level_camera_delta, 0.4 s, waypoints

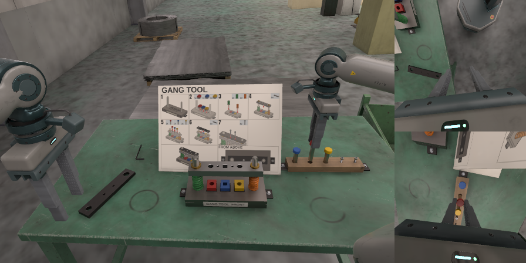R 341 516 699, 0 100 0, 9 0 100, 23. L -293 397 378, -1 100 0, -8 0 -100, 57. Base. Camera 1485, -4 54 84, 100 7 0

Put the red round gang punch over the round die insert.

R459408488500500500477 L500500500500500500500 B500500500
